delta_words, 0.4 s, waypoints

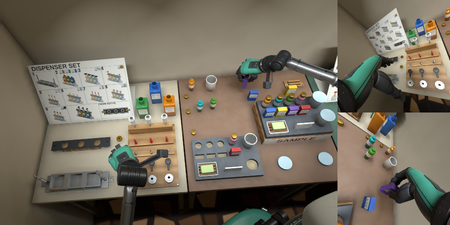R 301 932 702, 12 98 19, -92 3 40, 13, tips 15 33 124, 24 60 126, 6 61 125, -10 42 56, -22 41 52. L -173 814 271, -1 100 0, 53 1 -85, 96, tips 15 12 123, 21 -106 124, 4 -106 125, -13 -107 122, -28 -104 102. Base. Camera 1056, -5 87 50, 100 6 0

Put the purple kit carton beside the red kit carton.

R left 38 up 36 near 89 tipnear 1 cw 18 tipright 2 close 13t502510497i499493498m500496498r500501499l500500500 L right 0 B500500500
